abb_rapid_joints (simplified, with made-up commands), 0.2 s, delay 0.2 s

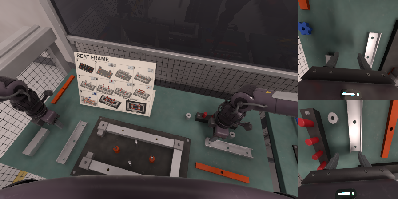R joints 85 58 -121 104 -56 -11 56, 400 -289 43, 0 0 -100, -97 22 0, 60. L joints 88 75 -122 87 -56 1 -91, 405 481 54, 0 0 -100, -25 -97 0, 60. Torso joints 883. Base. Head 3 56. Camera 127 5 712, 56 2 -83, 4 -100 0
T_ROB_R: MoveAbsJ [84.7,57.9,-121.0,104.0,-55.8,-10.7,56.4], v10, fine, tool0;
T_ROB_R: g_MoveTo 59.7;
T_ROB_L: MoveAbsJ [87.8,74.6,-122.0,87.4,-55.7,0.5,-91.0], v10, fine, tool0;
T_ROB_L: g_MoveTo 60.4;
Set_torso [882.5];
Set_base [0.0,0.0,0.0];
Set_head [2.6,55.6];

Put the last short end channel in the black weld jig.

T_ROB_R: MoveAbsJ [84.7,58.0,-121.0,104.1,-55.9,-10.7,56.4], v10, fine, tool0;
T_ROB_L: MoveAbsJ [86.7,73.8,-122.2,85.0,-54.4,1.5,-92.1], v50, fine, tool0;
